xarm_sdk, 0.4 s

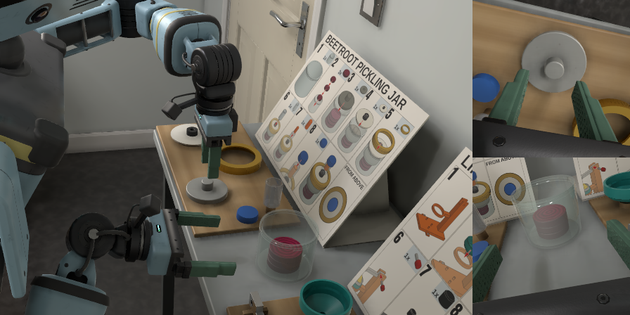R 436 -65 66, 98 -1 -17, -2 -100 -1, 110. L 465 155 80, 0 0 -100, -1 100 0, 46. Base. Camera 228 -792 690, 25 82 -52, 97 -25 8
right.set_servo_cartesian([435.7, -64.7, 66.4, -177.0, -80.1, -3.8])
right.set_gripper_position(850)
left.set_servo_cartesian([465.5, 155.4, 80.2, -179.9, 0.2, -179.5])
left.set_gripper_position(357)
base.move(0.0, 0.0, 0.0)

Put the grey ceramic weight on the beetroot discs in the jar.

right.set_servo_cartesian([435.6, -65.2, 66.6, -177.0, -80.0, -3.9])
left.set_servo_cartesian([462.5, 161.0, 78.0, -180.1, 0.0, -179.5])
base.move(0.0, 0.1, 0.0)
